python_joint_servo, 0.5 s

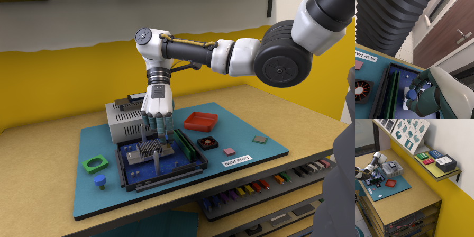R joints 25 29 72 63 -111 -103, 418 -357 69, 0 0 -100, -24 97 0, 21, tips 16 27 125, 24 62 125, 6 63 126, -10 43 56, -22 42 51. Torso joints 455. Base. Camera 234 118 356, 28 -86 -42, -96 -27 -7
arm.servo_j([0.444, 0.508, 1.258, 1.100, -1.941, -1.792])
arm.gripper.move(0.021)
arm.move_thumb(0.016, 0.027, 0.125)
arm.move_index(0.024, 0.062, 0.125)
arm.move_middle(0.006, 0.063, 0.126)
arm.move_ring(-0.010, 0.043, 0.056)
arm.move_little(-0.022, 0.042, 0.051)
torso.move(0.455)
base.move(0.000, 0.000, 0.000)

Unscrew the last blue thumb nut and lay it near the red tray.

arm.servo_j([0.093, 0.685, 1.641, 1.213, -1.344, -0.975])
arm.gripper.move(0.030)
arm.move_thumb(0.015, 0.024, 0.125)
arm.move_index(0.024, 0.069, 0.125)
arm.move_middle(0.006, 0.069, 0.126)
arm.move_ring(-0.010, 0.041, 0.063)
arm.move_little(-0.021, 0.040, 0.056)
